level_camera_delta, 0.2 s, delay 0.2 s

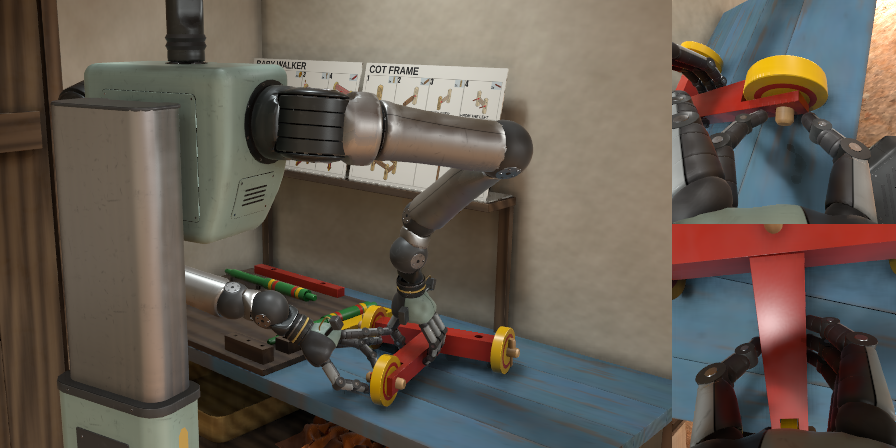R 172 670 1691, 11 96 25, 88 2 -47, 42, tips 0 -31 144, 23 29 146, 0 29 146, -23 29 147. L 63 677 1574, 83 55 -8, -41 50 -76, 39, tips 0 30 145, 23 -99 133, 0 -27 147, -23 -99 133. Base. Camera 731, 0 23 97, 100 0 0

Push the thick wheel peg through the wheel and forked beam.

R500498499499500500485t500523492i500486497m500487497r500486497 L474493508500500500499t500499500i500496496m500499501r500496496 B500500500
